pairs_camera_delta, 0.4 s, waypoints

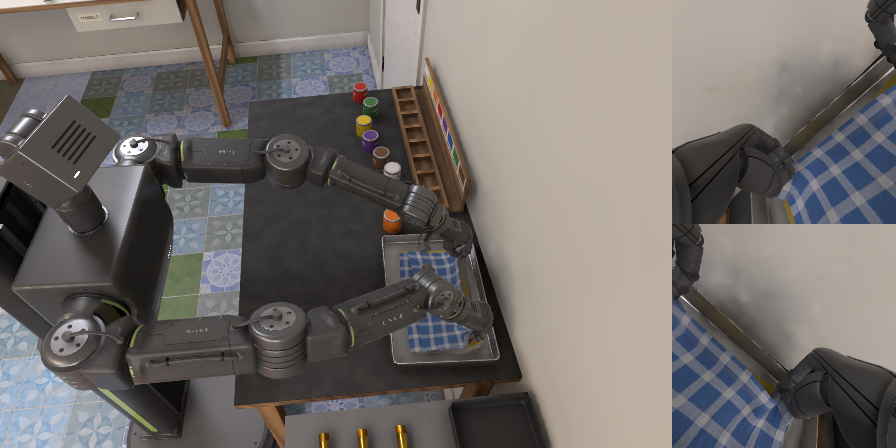R 286 216 1023, 8 61 79, 100 -7 -5, 0, tips 11 45 99, 18 38 104, 4 50 106, -10 38 102, -23 40 92. L 282 72 1137, 9 62 78, -100 8 5, 0, tips 15 -40 101, 19 -49 105, 7 -45 105, -11 -41 102, -23 -42 92. Base. Camera 998, -5 -61 -79

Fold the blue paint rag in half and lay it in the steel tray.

R: position x=+7 y=+2 z=+3 rotation rx=-0.1 ry=+0.3 rz=-0.1 thumb thumb_x=+8 thumb_y=+24 thumb_z=-18 index index_x=-4 index_y=-22 index_z=-14 middle middle_x=+1 middle_y=-12 middle_z=-7 ring ring_x=+0 ring_y=+0 ring_z=+0 little little_x=+0 little_y=+1 little_z=+0 | L: position x=+6 y=+1 z=+3 rotation rx=+0.1 ry=+0.2 rz=-0.3 thumb thumb_x=+3 thumb_y=-28 thumb_z=-20 index index_x=-3 index_y=+22 index_z=-11 middle middle_x=-3 middle_y=+12 middle_z=-6 ring ring_x=+0 ring_y=+0 ring_z=+0 | base forward=+0 left=+0 turn_left=+0.0
